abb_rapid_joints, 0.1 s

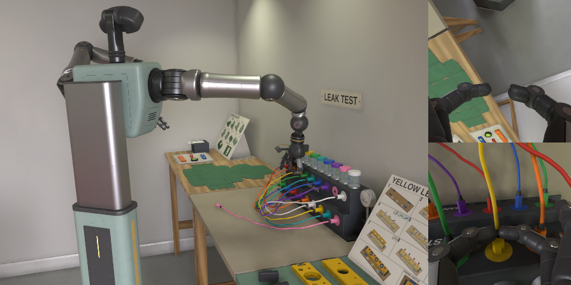R joints 77 81 -96 76 -65 10 50, 440 -604 138, 10 12 -99, 80 58 15, 0, tips 0 -12 130, 23 77 145, 0 6 131, -23 78 145. L joints 122 30 -114 123 -69 19 96, 430 125 319, 0 0 -100, -10 100 0, 20, tips 0 20 129, 23 -103 129, 0 -18 131, -23 -102 129. Torso joints 841. Base. Camera -1257 -884 628, 91 35 -20, 35 -93 -4
T_ROB_R: MoveAbsJ [76.7,81.4,-96.3,76.2,-65.4,10.1,49.6], vmax, fine, tool0;
T_ROB_R: g_MoveTo 0.4;
T_ROB_R: Set_thumb [0.0,-12.2,129.9];
T_ROB_R: Set_index [23.0,77.3,145.2];
T_ROB_R: Set_middle [0.0,6.0,131.3];
T_ROB_R: Set_ring [-23.0,77.8,145.1];
T_ROB_L: MoveAbsJ [121.8,29.8,-114.5,122.6,-68.8,18.8,95.9], vmax, fine, tool0;
T_ROB_L: g_MoveTo 19.5;
T_ROB_L: Set_thumb [0.0,19.5,128.6];
T_ROB_L: Set_index [23.0,-102.7,129.1];
T_ROB_L: Set_middle [0.0,-17.7,130.8];
T_ROB_L: Set_ring [-23.0,-102.5,129.0];
Set_torso [841.2];
Set_base [0.0,0.0,0.0];

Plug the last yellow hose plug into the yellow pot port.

T_ROB_R: MoveAbsJ [76.8,81.4,-95.7,75.6,-64.7,9.8,49.1], vmax, fine, tool0;
T_ROB_R: g_MoveTo 0.0;
T_ROB_R: Set_thumb [0.0,3.9,118.8];
T_ROB_R: Set_index [23.0,77.7,145.2];
T_ROB_R: Set_middle [0.0,-14.9,114.2];
T_ROB_R: Set_ring [-23.0,77.7,145.2];
T_ROB_L: MoveAbsJ [121.6,29.4,-114.5,122.1,-68.8,18.9,95.8], vmax, fine, tool0;
T_ROB_L: g_MoveTo 19.6;
T_ROB_L: Set_thumb [0.0,19.4,128.6];
T_ROB_L: Set_index [23.0,-102.4,129.6];
T_ROB_L: Set_middle [0.0,-18.3,130.9];
T_ROB_L: Set_ring [-23.0,-102.2,129.4];
Set_base [0.2,-0.1,0.0];
